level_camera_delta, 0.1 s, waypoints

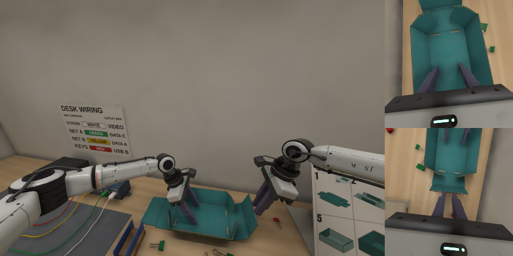R 235 435 333, -23 97 8, 19 -3 98, 20. L 11 516 374, 43 90 -7, -16 0 -99, 63. Base. Camera 534, 0 35 94, 100 0 0

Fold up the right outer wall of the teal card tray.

R437475514502502499500 L499514497500500502501 B500500500
